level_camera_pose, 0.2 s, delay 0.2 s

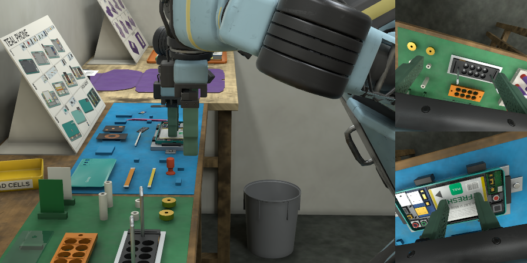R -60 446 1472, -1 100 0, -4 0 -100, 40. L -11 295 942, -1 100 1, 0 1 -100, 110. Base. Camera 477, 0 29 96, 100 0 0
R485612618499600500496500400040 L497574486499600501500501400110 B500500500

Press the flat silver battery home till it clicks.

R485612618500600500496500400040
